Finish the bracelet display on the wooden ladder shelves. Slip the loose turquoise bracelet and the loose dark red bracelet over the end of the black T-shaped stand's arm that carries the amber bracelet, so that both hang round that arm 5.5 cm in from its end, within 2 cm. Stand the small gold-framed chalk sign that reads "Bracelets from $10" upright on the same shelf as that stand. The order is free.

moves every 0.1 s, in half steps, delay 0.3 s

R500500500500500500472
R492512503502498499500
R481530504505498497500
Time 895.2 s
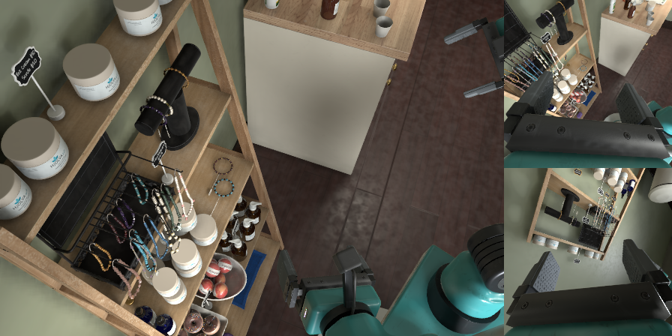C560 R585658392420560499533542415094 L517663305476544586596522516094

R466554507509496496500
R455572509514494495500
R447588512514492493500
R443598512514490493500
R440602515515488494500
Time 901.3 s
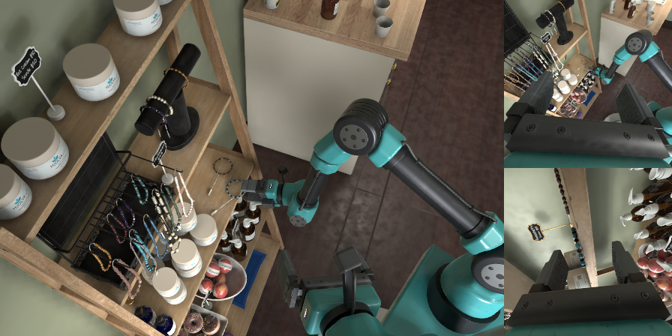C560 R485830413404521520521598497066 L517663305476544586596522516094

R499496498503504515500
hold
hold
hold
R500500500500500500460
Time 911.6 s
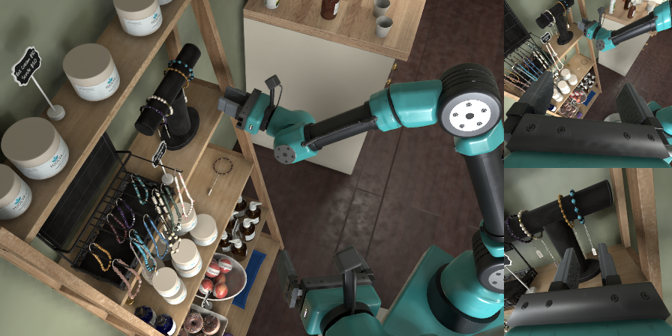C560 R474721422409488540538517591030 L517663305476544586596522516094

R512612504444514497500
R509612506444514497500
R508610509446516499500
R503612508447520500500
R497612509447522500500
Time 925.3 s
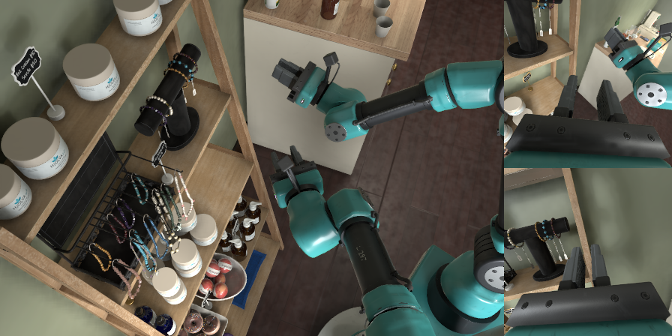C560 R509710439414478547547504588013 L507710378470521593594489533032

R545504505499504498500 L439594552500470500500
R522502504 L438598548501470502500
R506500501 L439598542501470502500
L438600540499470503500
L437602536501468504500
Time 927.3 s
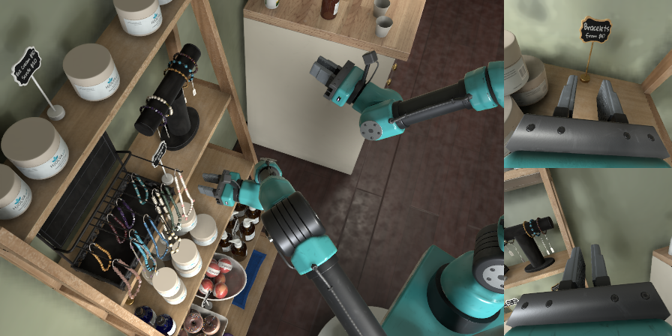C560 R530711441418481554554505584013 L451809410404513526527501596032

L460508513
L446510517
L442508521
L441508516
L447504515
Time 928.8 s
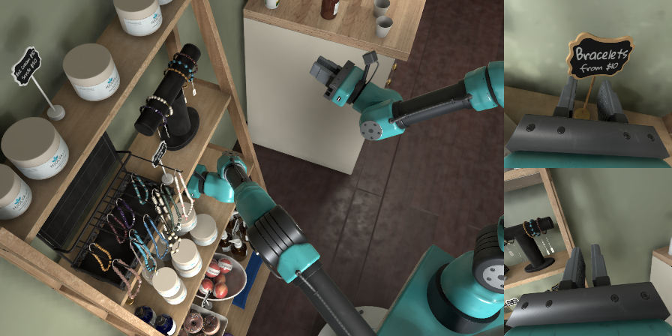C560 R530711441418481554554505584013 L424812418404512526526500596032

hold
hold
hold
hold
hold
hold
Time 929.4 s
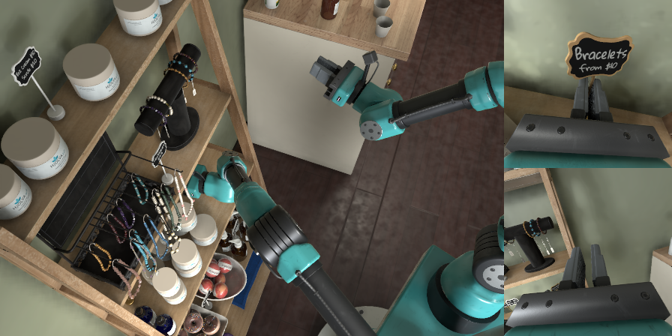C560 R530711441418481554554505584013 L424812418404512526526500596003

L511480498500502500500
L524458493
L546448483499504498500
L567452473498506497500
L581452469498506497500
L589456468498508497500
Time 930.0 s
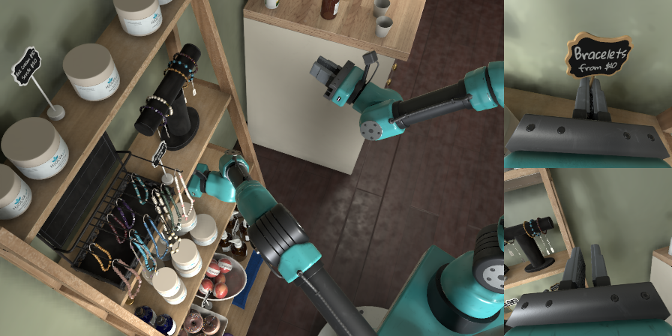C560 R530711441418481554554505584013 L427807417405512527528500596002

L591456466498510497500
L589456468496512498500
L588448473497514499500
L586442480499514498500
L578430490501516497500
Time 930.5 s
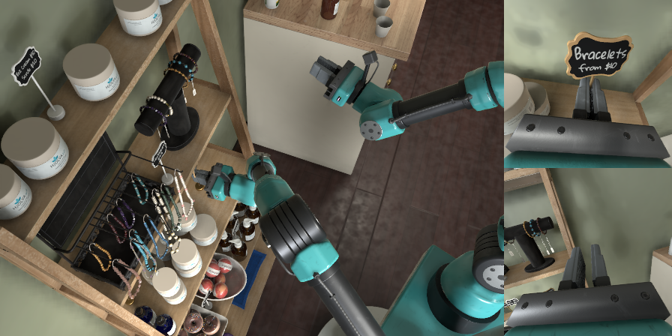C560 R530711441418481554554505584013 L449795409407516534535501594002

L569420501501516497500
L556412515501516497500
L544406525502518499500
L531404534502518499500
L522402543502518499500
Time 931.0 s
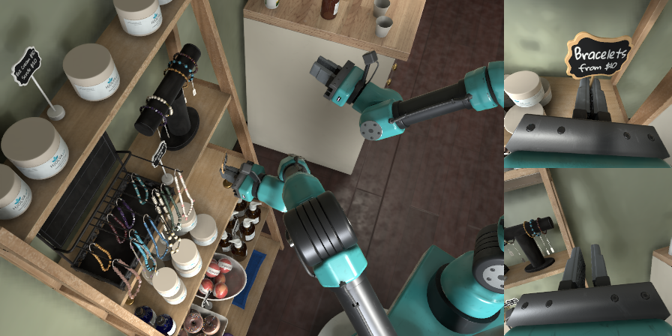C560 R530711441418481554554505584013 L471777405414517547548502588002

L517402546503518501500
L515402546503520501500
L514402549504520502500
L514404549502520503500
L503414547502520503500
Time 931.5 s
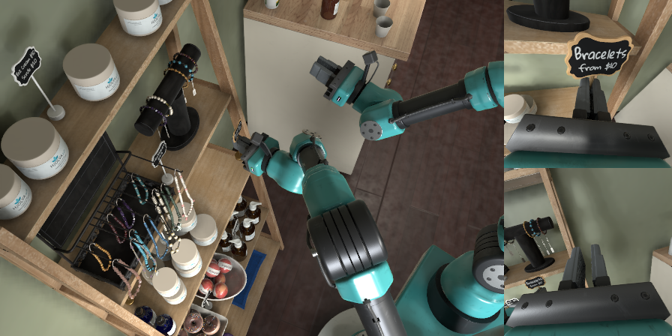C560 R530711441418481554554505584013 L480751415423517561562500579002

L489428544504518502500
L470454540502512503500
L455478533502506503500
L444496529
L445506526501502502500
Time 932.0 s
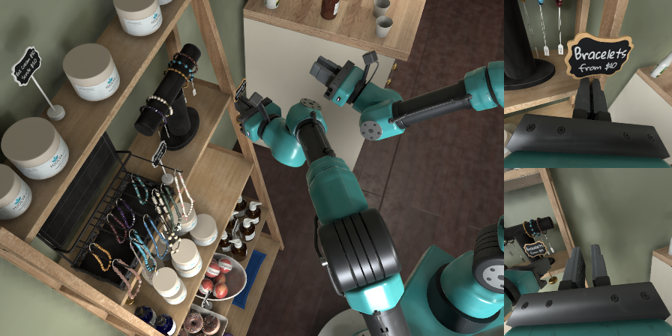C560 R530711441418481554554505584013 L481727428435514574575499566002

L448510519
L459508514
L476504507
hold
hold
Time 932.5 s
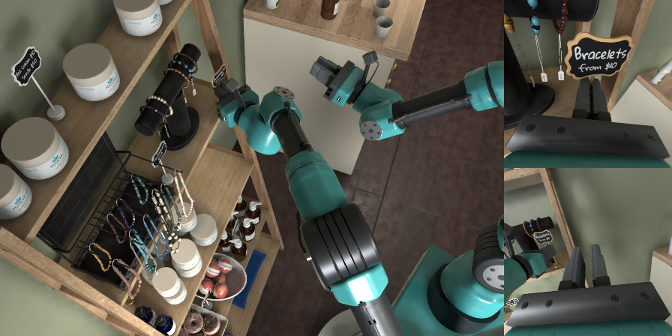C560 R530711441418481554554505584013 L467725436437512577577500563002

hold
L500500500
L497504502
L495506503
L497508502
L499510498
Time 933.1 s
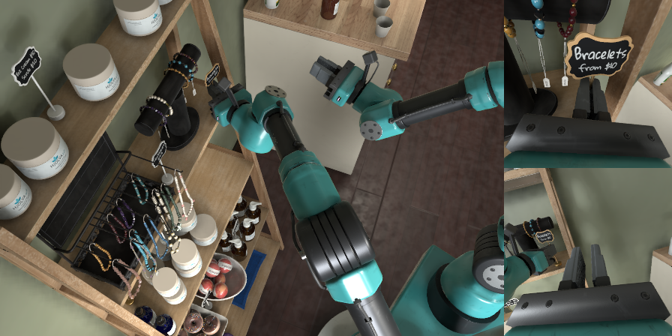C560 R530711441418481554554505584013 L464726436437512577577500563002

L499512498
L500510500
L500500500
hold
hold
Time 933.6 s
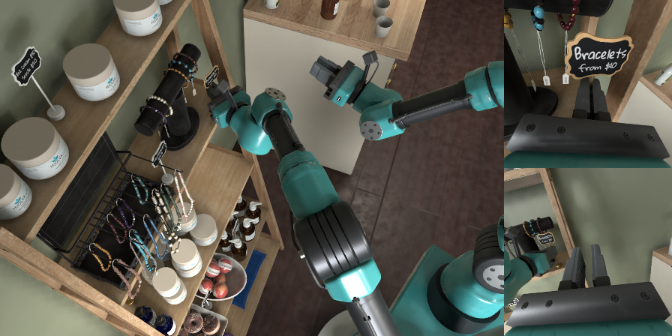C560 R530711441418481554554505584013 L464728437437512577577500563002

hold
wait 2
L500500500500500500523
hold
hold
L501500502
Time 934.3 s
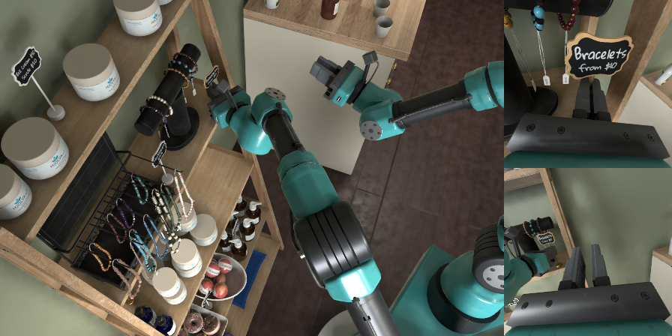C560 R530711441418481554554505584013 L464728437437512577577500563002

hold
hold
L501500497
L513500484
L528498466499500498500
L543494449
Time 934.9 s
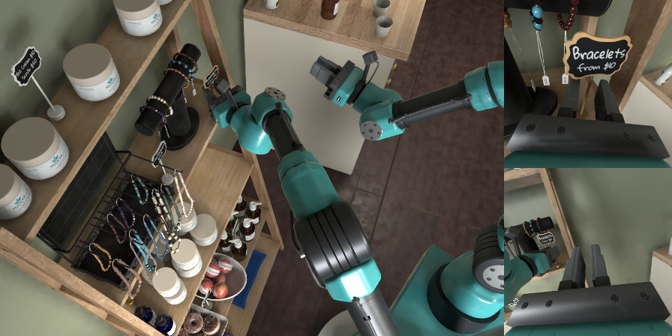C560 R530711441418481554554505584013 L464728437437512577577500564025

L552494435497498499500
L556490433
L552486435
L541488447
L529492461499500498500
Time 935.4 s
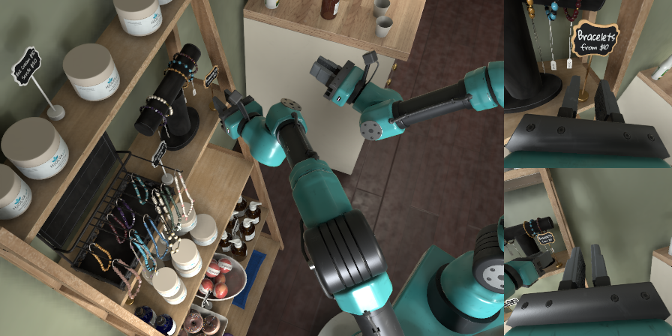C560 R530711441418481554554505584013 L472727426437513576577500564025

L517496479
hold
hold
hold
hold
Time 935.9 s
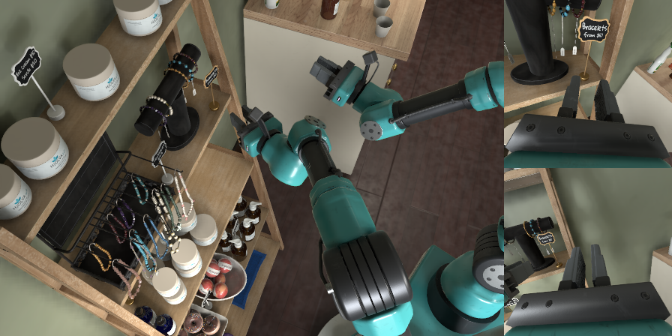C560 R530711441418481554554505584013 L483724414437514576577500564025

hold
hold
hold
hold
hold
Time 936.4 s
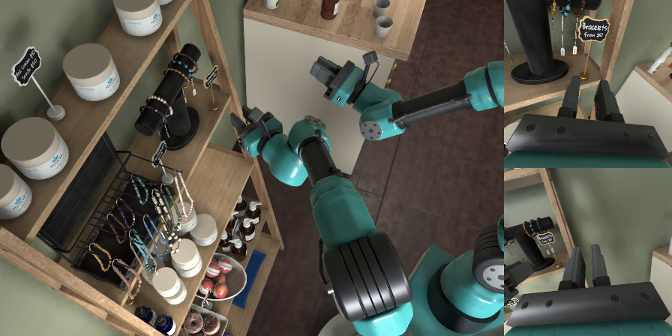C560 R530711441418481554554505584013 L483724414437514576577500564025

hold
hold
hold
hold
hold
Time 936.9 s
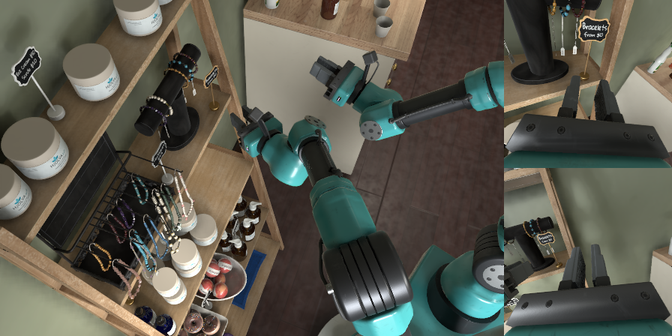C560 R530711441418481554554505584013 L483724414437514576577500564025

done
